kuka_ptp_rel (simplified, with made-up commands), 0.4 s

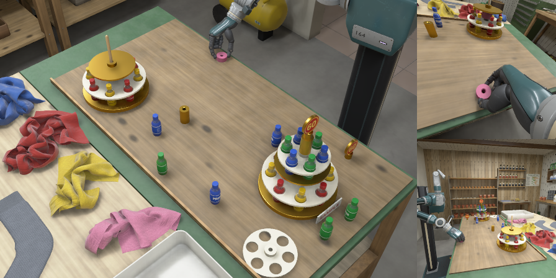R joints 84 138 -118 127 -124 19 -121, 233 -475 26, 30 29 -91, 70 -71 0, 22, tips 15 20 124, 15 70 125, 6 44 72, -10 40 64, -21 39 58. Torso joints 618. Base. Camera 1451 390 1193, -54 -41 -74, -60 80 0

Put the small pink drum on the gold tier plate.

PTP_REL {A1 -0.78, A2 -0.32, A3 4.04, A4 1.00, A5 1.50, A6 2.90, A7 1.99}
GRIP(5.9)
SET_thumb({thumb_x 0.1, thumb_y 1.4, thumb_z -0.1})
SET_index({index_x 0.6, index_y -1.4, index_z 0.1})
SET_middle({middle_x 0.1, middle_y 0.1, middle_z -2.7})
SET_ring({ring_x 0.1, ring_y -0.1, ring_z -2.7})
SET_little({little_x 0.5, little_y 1.1, little_z -2.4})
